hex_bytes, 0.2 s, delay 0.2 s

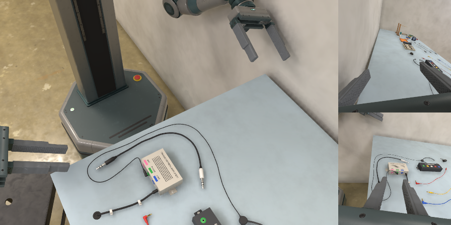R -245 674 363, 85 48 22, 29 -7 -96, 40. L 297 653 689, 33 25 -91, -84 -36 -41, 128. Camera 832, 1 80 59, 100 -1 0

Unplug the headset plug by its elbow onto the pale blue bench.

7BC8B2A0C8A97A27D8AF3802805803801800800000
